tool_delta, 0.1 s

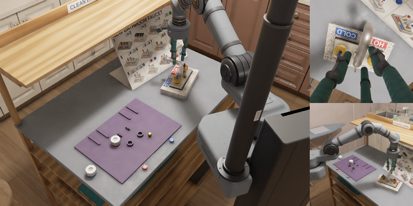R 110 922 1264, 0 100 0, -58 0 81, 43. Base. Camera 1072, 0 70 72, 100 0 0

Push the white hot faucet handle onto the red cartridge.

R529489475500500500499 B500500500
